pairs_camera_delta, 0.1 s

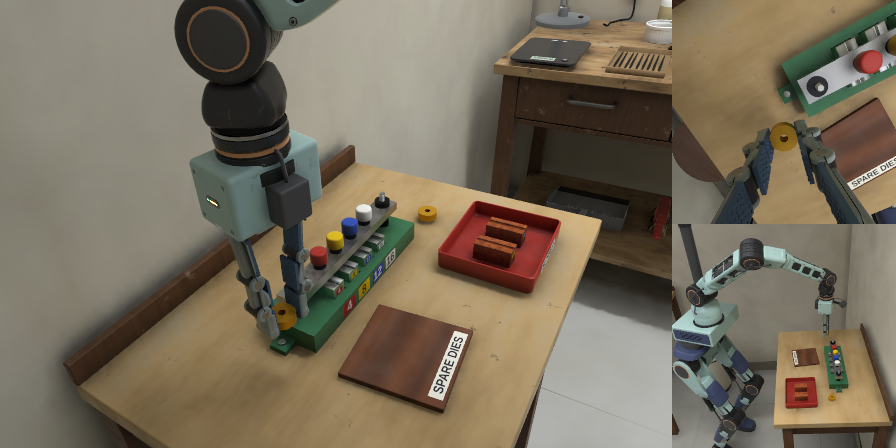R -57 86 541, 7 82 57, 72 -43 55, 27. Base. Camera 465, -7 -83 -56

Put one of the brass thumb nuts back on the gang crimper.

position x=+1 y=-43 z=+13 rotation rx=-0.7 ry=-5.9 rz=-4.6 grip=-27 | base forward=+0 left=+0 turn_left=+0.0
